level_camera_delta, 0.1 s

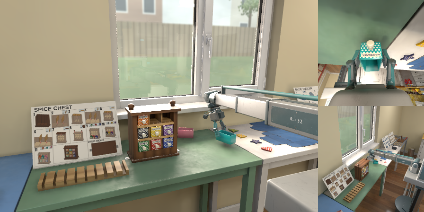R 367 459 1230, 23 93 -29, 80 0 60, 53. Base. Camera 1318, 0 23 97, 100 0 0

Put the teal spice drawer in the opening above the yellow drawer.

R471456464499473500490 B500500500
